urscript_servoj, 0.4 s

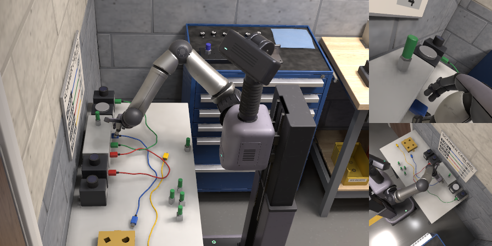R joints 136 21 26 109 89 70 -13, 521 -208 74, 37 -2 -93, -2 -100 1, 34, tips 12 16 104, 20 63 105, 5 62 105, -8 34 55. Torso joints 726. Base. Camera 393 1214 1311, -8 -76 -64, -100 6 5
servoj([2.3795, 0.3686, 0.4549, 1.8988, 1.5501, 1.2180, -0.2265])
rq_move(148)
set_thumb([0.012, 0.016, 0.104])
set_index([0.020, 0.063, 0.105])
set_middle([0.005, 0.062, 0.105])
set_ring([-0.008, 0.034, 0.055])
set_torso([0.726])
set_base([0.000, 0.000, 0.0000])

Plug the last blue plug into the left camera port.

servoj([2.4585, 0.2987, 0.5816, 2.0736, 1.5120, 1.1918, -0.2350])
rq_move(147)
set_index([0.020, 0.062, 0.105])
